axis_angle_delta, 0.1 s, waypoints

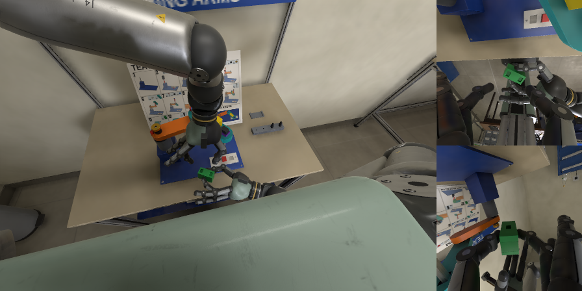R 299 -21 981, 52 85 -1, -84 52 18, 20, tips 0 -19 145, 23 87 141, 0 18 146, -23 78 145. L 324 -14 1060, -26 16 -95, -19 -98 -11, 54, tips 0 37 145, 23 -102 130, 0 -35 147, -23 -100 131. Base. Camera 119 -17 1487, 49 -11 -86, -22 -98 0

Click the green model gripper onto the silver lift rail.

right position: 0.5 -3.8 -0.5; rotation: 0.55 0.82 -0.13 30.8; gripper: 0.5; thumb: 0.0 2.0 -0.9; index: 0.0 0.0 0.0; middle: 0.0 -3.2 -1.6; ring: 0.0 0.0 0.0
left position: 1.5 -1.6 3.3; rotation: 0.17 -0.24 0.96 33.7; gripper: 4.0; thumb: 0.0 -0.8 0.0; index: 0.0 0.0 0.1; middle: 0.0 0.8 0.0; ring: 0.0 -0.3 -0.3
base: 0.0 0.0 0.0
